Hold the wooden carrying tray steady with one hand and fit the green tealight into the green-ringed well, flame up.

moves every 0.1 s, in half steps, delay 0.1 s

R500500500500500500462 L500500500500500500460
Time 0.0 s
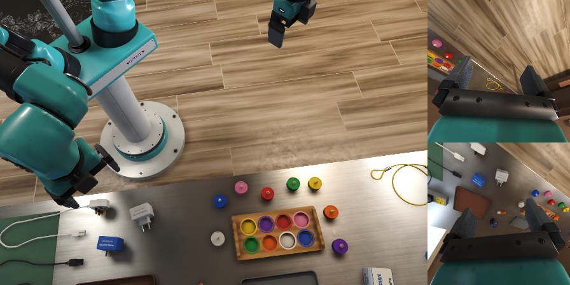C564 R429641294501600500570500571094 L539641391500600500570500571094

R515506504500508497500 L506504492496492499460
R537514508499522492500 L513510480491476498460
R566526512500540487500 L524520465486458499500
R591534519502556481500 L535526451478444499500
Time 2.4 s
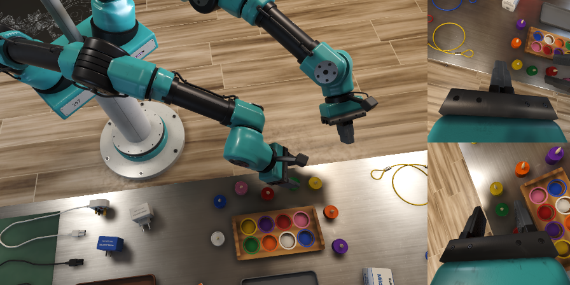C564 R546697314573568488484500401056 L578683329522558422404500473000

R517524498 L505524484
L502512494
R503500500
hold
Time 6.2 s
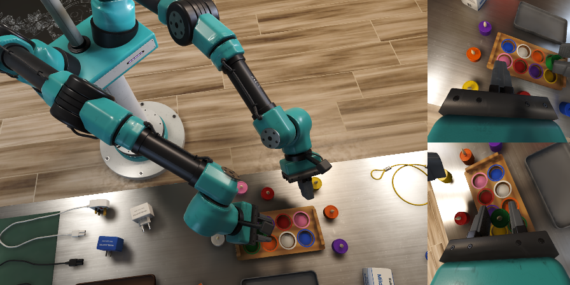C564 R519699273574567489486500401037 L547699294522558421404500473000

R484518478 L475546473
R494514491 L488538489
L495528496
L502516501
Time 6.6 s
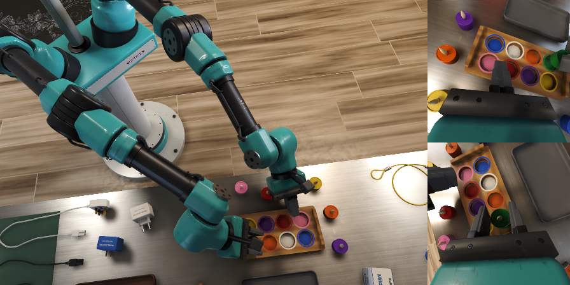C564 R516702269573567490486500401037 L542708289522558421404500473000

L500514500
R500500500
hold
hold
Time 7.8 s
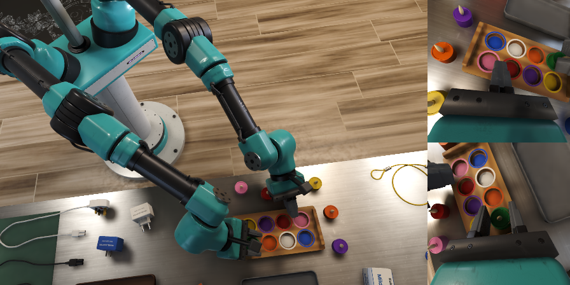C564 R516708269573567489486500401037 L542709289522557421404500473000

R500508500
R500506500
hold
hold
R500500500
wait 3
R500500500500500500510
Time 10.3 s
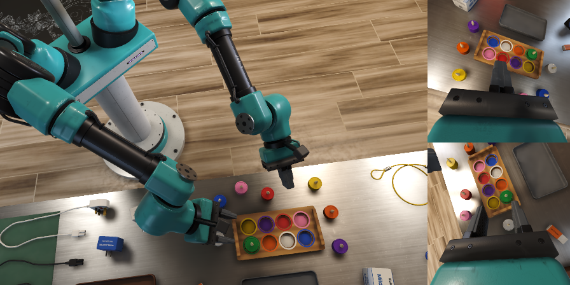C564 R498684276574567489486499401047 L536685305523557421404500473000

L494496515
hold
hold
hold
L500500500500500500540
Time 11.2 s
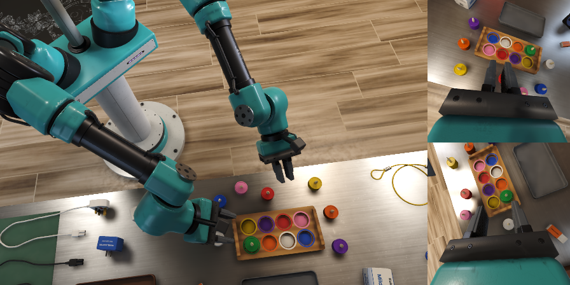C564 R498684276573567489486500401047 L535685307522557421404500473023

hold
hold
hold
hold
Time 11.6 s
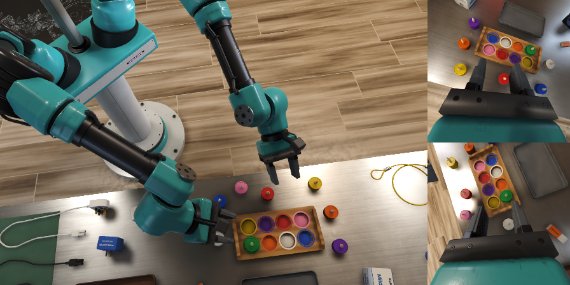C564 R498684276573567489486500401047 L535685307522557421404500473047

hold
hold
hold
hold
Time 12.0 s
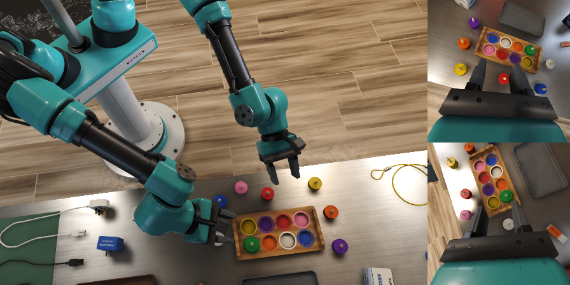C564 R498684276573567489486500401047 L535685307522557421404500473047

hold
hold
hold
hold
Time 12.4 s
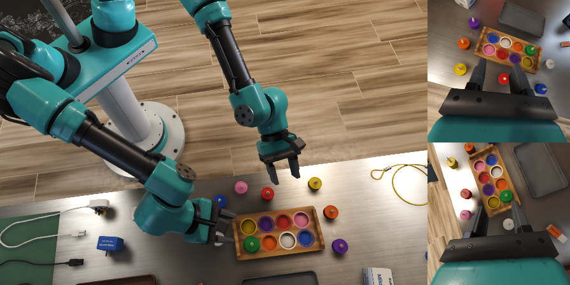C564 R498684276573567489486500401047 L535685307522557421404500473047

done
